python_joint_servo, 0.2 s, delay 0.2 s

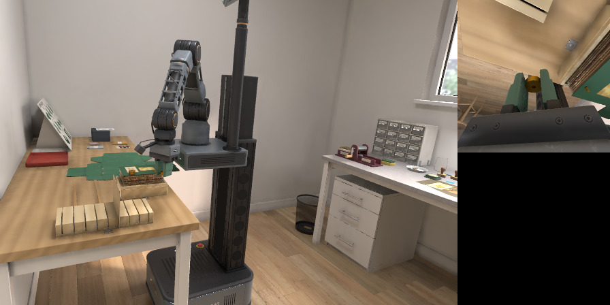R joints -54 33 108 0 39 23, 319 358 129, 0 0 -100, 52 -85 0, 22. Torso joints 551. Base. Camera 612 1355 460, -47 -85 -23, -88 47 8
arm.servo_j([-0.945, 0.584, 1.881, -0.005, 0.673, 0.396])
arm.gripper.move(0.022)
torso.move(0.551)
base.move(0.000, 0.000, 0.000)

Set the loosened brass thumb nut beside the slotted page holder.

arm.servo_j([-0.978, 0.827, 1.752, -0.005, 0.559, 0.721])
arm.gripper.move(0.000)
